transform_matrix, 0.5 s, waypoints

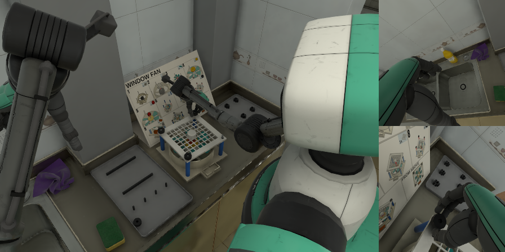R 500 -488 909, 2 0 -100, -25 -97 0, 25, tips 12 25 125, 24 65 125, 6 64 125, -10 42 56, -22 42 51. L 424 173 1387, 0 0 -100, -100 0 0, 96, tips 15 12 123, 21 -106 124, 4 -106 125, -13 -107 122, -28 -104 102. Base. Camera 59 357 1719, 35 -64 -69, -87 -49 1
right matrix: 0.968 -0.252 0.020 0.500 -0.252 -0.968 -0.002 -0.488 0.020 -0.003 -1.000 0.909; gripper: 0.025; thumb: 0.012 0.025 0.125; index: 0.024 0.065 0.125; middle: 0.006 0.064 0.125; ring: -0.010 0.042 0.056; little: -0.022 0.042 0.051
left matrix: 0.000 -1.000 -0.001 0.424 -1.000 0.000 -0.002 0.173 0.002 0.001 -1.000 1.387; gripper: 0.096; thumb: 0.015 0.012 0.123; index: 0.021 -0.106 0.124; middle: 0.004 -0.106 0.125; ring: -0.013 -0.107 0.122; little: -0.028 -0.104 0.102
base: 0.000 0.000 0.000

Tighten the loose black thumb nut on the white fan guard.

right matrix: 0.690 0.724 0.013 0.499 0.724 -0.690 -0.002 -0.488 0.008 0.011 -1.000 0.910; gripper: 0.032; thumb: 0.013 0.022 0.125; index: 0.024 0.069 0.125; middle: 0.006 0.069 0.125; ring: -0.010 0.042 0.058; little: -0.022 0.041 0.053
left matrix: 0.000 -1.000 0.000 0.424 -1.000 0.000 -0.002 0.172 0.002 0.000 -1.000 1.387
